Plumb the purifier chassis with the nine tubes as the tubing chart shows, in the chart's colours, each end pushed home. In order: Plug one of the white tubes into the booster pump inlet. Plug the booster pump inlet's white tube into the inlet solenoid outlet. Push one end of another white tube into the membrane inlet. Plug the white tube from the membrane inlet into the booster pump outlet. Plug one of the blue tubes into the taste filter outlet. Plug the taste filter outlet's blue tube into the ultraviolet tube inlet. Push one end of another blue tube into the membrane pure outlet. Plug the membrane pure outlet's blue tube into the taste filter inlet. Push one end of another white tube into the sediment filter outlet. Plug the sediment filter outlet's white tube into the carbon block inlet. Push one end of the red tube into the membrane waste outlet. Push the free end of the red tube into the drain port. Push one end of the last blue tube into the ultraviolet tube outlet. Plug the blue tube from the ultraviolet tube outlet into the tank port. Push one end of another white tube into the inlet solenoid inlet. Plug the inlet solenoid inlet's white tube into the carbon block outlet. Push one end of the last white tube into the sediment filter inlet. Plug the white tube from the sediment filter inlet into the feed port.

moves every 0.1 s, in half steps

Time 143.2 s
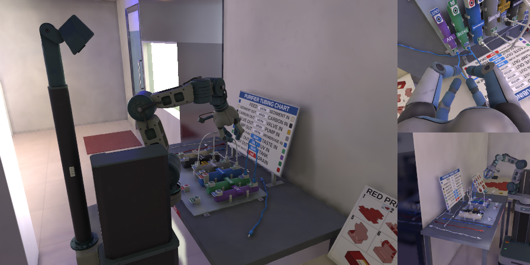C518 R534599542534587536563450559022t500480657i520500658m500521657r479500657e449557504

R478474511511526511500
R486484507508516507500
R492494503503508503500
R497498501
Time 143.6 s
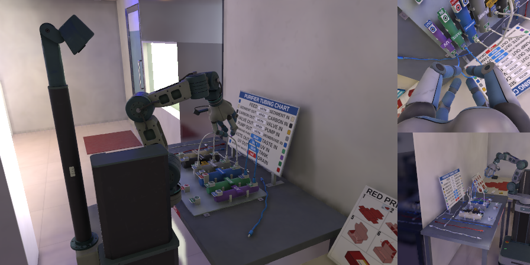C518 R531595544535587536573451547022t500480657i520500658m500521657r479500657e448558502

hold
hold
hold
B505500500
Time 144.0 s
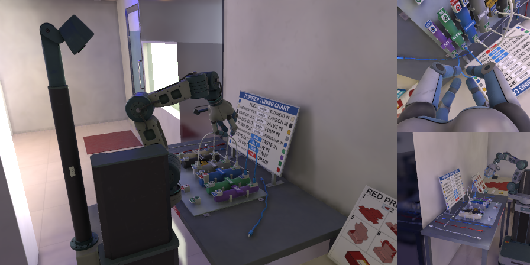C518 R531595544535587536573451547022t500480657i520500658m500521657r479500657e448558502

B513500500
B522500500
B530500500
B538500499
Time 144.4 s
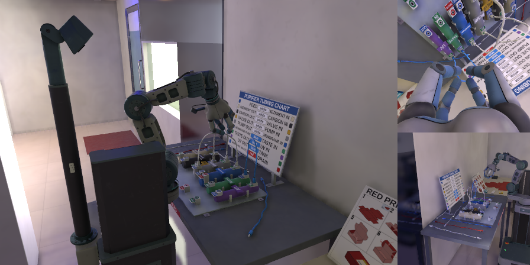C518 R527595552535587536573451547022t500480657i520500658m500521657r479500657e444558511

B546500499
B553500499
B558500499
B562500499
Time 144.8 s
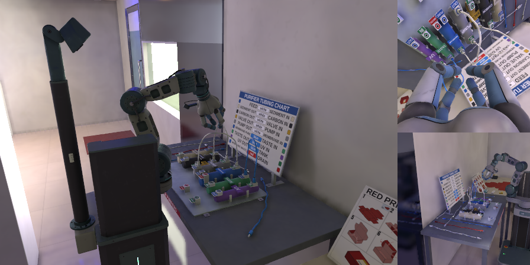C518 R518595573535587536573451547022t500480657i520500658m500521657r479500657e435558531

B565500499
R499500502 B567500499
B568500499
B567500499
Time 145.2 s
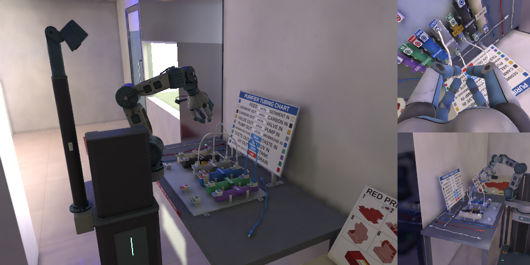C518 R506595600535587536574451547022t500480657i520500658m500521657r479500657e423558558

B565500499
B562500500
B558500500
B553500499
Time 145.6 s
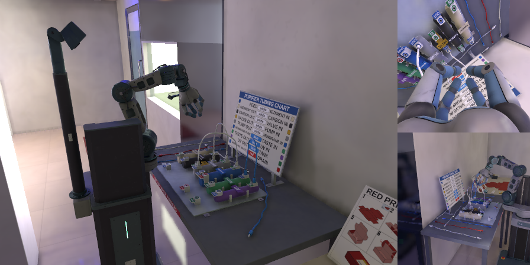C518 R495595625535587535574451547022t500480657i520500658m500521657r479500657e412558584

B547500499
B539500499
B531500500
B523500500
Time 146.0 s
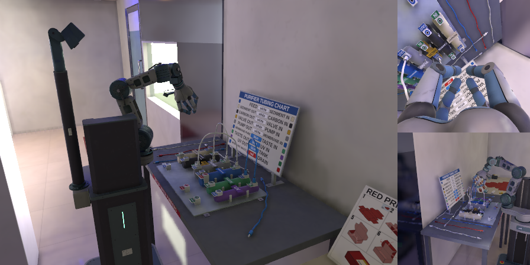C518 R488595641535587535574451546022t500480657i520500658m500521657r479500657e405558600

B514500500
hold
R501500496502500501500
hold
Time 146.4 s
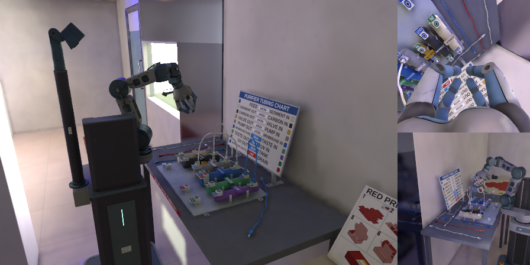C518 R486595644535587536574451546022t500480657i520500658m500521657r479500657e403558603

hold
hold
R494494504504506501500
R486490514509516504500
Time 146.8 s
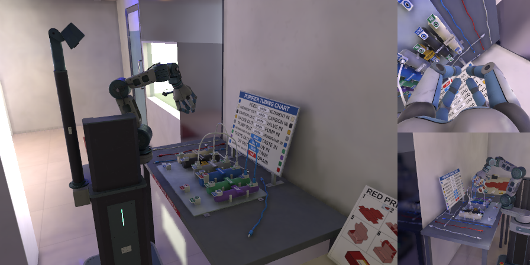C518 R486595645535586536575451544022t500480657i520500658m500521657r479500657e403558603

R473484530514532508500
R466484547518546514500
R472500564521556517500
R486520572525562519500
